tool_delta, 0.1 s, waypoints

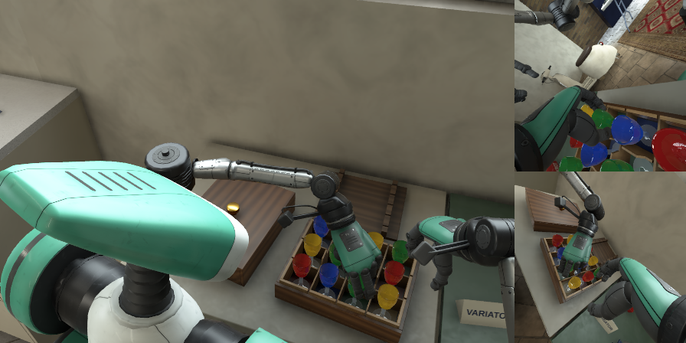R 269 636 458, 0 100 0, -19 0 98, 53, tips 15 13 124, 24 80 125, 7 81 125, -10 41 66, -21 39 59. L 177 784 523, 22 97 -5, -31 12 94, 34, tips 15 -21 124, 24 -69 125, 6 -71 125, -10 -43 56, -22 -42 51. Base. Camera 880, -2 66 75, 100 4 0

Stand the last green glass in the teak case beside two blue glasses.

R499500500500500499499t500500500i500500500m500500500l500500500 L500500494500501499500t500501500i500497499m500498500r500500500l501502501 B500500500
